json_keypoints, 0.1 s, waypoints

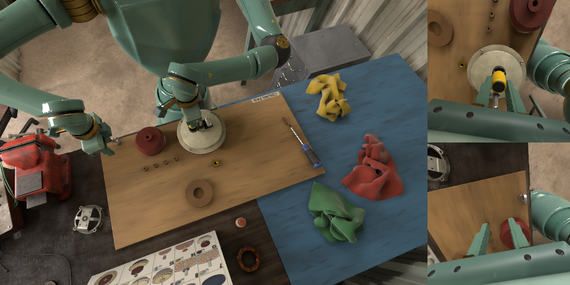R 423 -314 160, 1 1 -100, -100 -2 -1, 38. L 426 -34 174, 0 1 -100, -100 -3 0, 26. Base. Camera 770 -78 801, -36 13 -93, 34 94 0
{"right": {"points": [421.7, -315.7, 280.4, 451.4, -313.5, 160.6, 393.7, -314.9, 160.2]}, "left": {"points": [426.6, -35.1, 294.1, 402.9, -35.1, 174.2, 449.2, -33.5, 174.0]}, "base": [0.0, 0.0, 0.000]}

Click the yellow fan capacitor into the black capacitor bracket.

{"right": {"points": [421.7, -314.5, 280.9, 451.4, -312.5, 161.1, 393.8, -313.8, 160.7]}, "left": {"points": [426.9, -34.8, 286.4, 416.4, -34.9, 166.4, 437.7, -33.9, 166.4]}, "base": [-0.5, 0.5, -0.001]}
